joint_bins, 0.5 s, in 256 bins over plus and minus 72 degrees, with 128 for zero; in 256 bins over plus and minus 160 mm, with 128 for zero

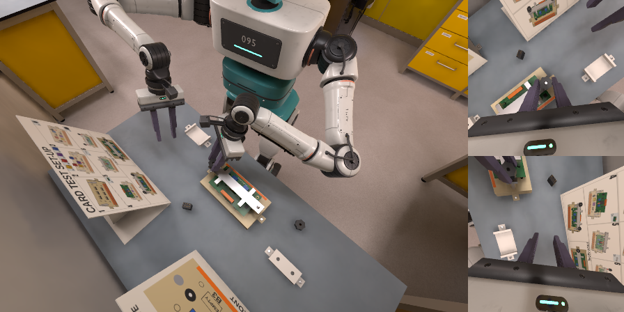R joints 107 43 -101 120 -97 75 19, 457 -128 144, 32 9 -94, 83 -51 24, 40. L joints 64 32 -59 119 -116 97 34, 444 60 115, 28 -24 -93, -66 -75 0, 32. Torso joints 372. Base. Camera 679 283 754, -40 -25 -88, -54 84 1

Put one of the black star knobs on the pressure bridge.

128 128 128 128 128 128 128 79 128 128 128 128 128 128 128 84 128 128 128 128
